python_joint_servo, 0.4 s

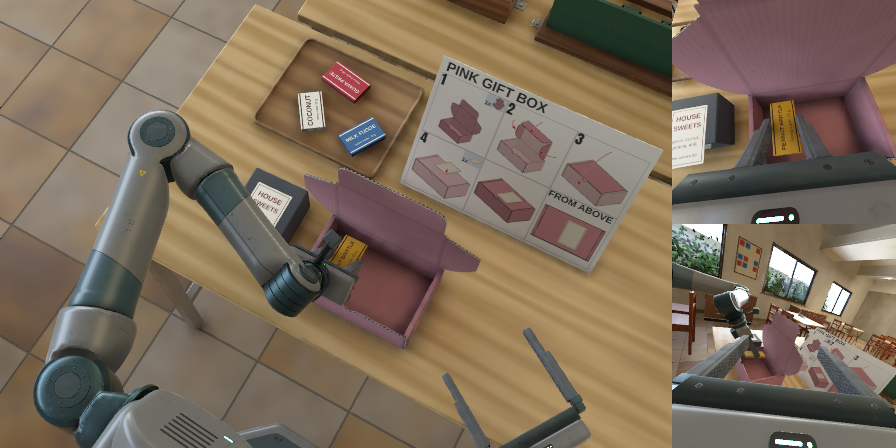R joints 18 33 35 142 -76 81 -16, 440 -250 304, 52 85 -7, 85 -51 16, 128. L joints 88 25 -93 137 -127 101 111, 531 68 89, 58 1 -81, 3 -100 2, 47. Torso joints 610. Base. Camera 90 -230 1486, 33 23 -92, 53 -85 -3
right.servo_j([0.314, 0.576, 0.607, 2.472, -1.331, 1.411, -0.286])
right.gripper.move(0.128)
left.servo_j([1.544, 0.440, -1.628, 2.389, -2.223, 1.770, 1.937])
left.gripper.move(0.047)
torso.move(0.610)
base.move(0.000, 0.000, 0.000)

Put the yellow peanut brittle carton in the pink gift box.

left.servo_j([1.482, 0.364, -1.817, 2.341, -2.447, 1.760, 2.032])
left.gripper.move(0.038)
